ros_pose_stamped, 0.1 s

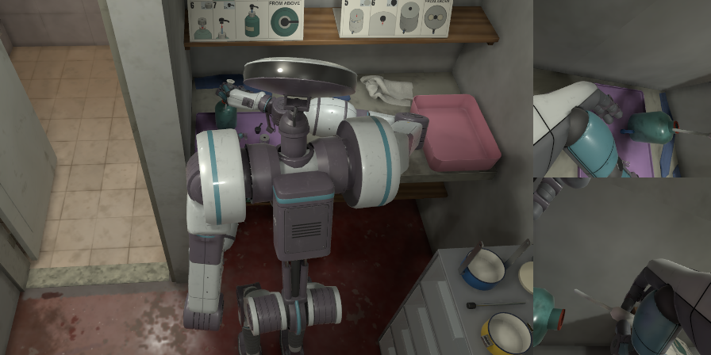R 694 101 232, 94 28 -19, -20 92 35, 5, tips 24 39 133, 27 75 135, 9 54 83. L 542 126 105, 79 -59 -18, -40 -71 58, 108, tips 21 6 153, 30 -122 155, 6 -122 154. Base. Camera -676 232 1480, 59 -13 -80, -16 -99 4
right_pose: {position: {x: 0.6941, y: 0.1011, z: 0.2320}, orientation: {x: 0.027, y: 0.772, z: 0.203, w: 0.601}}
right_gripper: {position: 0.0049}
right_thumb: {thumb_x: 0.0245, thumb_y: 0.0392, thumb_z: 0.1328}
right_index: {index_x: 0.0266, index_y: 0.0745, index_z: 0.1352}
right_middle: {middle_x: 0.0087, middle_y: 0.0544, middle_z: 0.0834}
left_pose: {position: {x: 0.5424, y: 0.1263, z: 0.1055}, orientation: {x: 0.768, y: -0.003, z: 0.514, w: 0.382}}
left_gripper: {position: 0.1078}
left_thumb: {thumb_x: 0.0215, thumb_y: 0.0061, thumb_z: 0.1532}
left_index: {index_x: 0.0298, index_y: -0.1222, index_z: 0.1548}
left_middle: {middle_x: 0.0059, middle_y: -0.1221, middle_z: 0.1544}
base: {forward: 0.0000, left: 0.0000, turn_left: 0.000}

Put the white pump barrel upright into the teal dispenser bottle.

right_pose: {position: {x: 0.7066, y: 0.1087, z: 0.2407}, orientation: {x: -0.066, y: 0.740, z: 0.218, w: 0.633}}
right_gripper: {position: 0.0000}
right_thumb: {thumb_x: 0.0241, thumb_y: 0.0411, thumb_z: 0.1321}
right_index: {index_x: 0.0265, index_y: 0.0727, index_z: 0.1343}
right_middle: {middle_x: 0.0087, middle_y: 0.0544, middle_z: 0.0833}
left_pose: {position: {x: 0.5424, y: 0.1263, z: 0.1056}, orientation: {x: 0.768, y: -0.004, z: 0.514, w: 0.382}}
left_gripper: {position: 0.1075}
left_thumb: {thumb_x: 0.0217, thumb_y: 0.0059, thumb_z: 0.1530}
left_index: {index_x: 0.0298, index_y: -0.1223, index_z: 0.1548}
left_middle: {middle_x: 0.0059, middle_y: -0.1224, middle_z: 0.1539}
base: {forward: 0.0000, left: 0.0001, turn_left: 0.000}
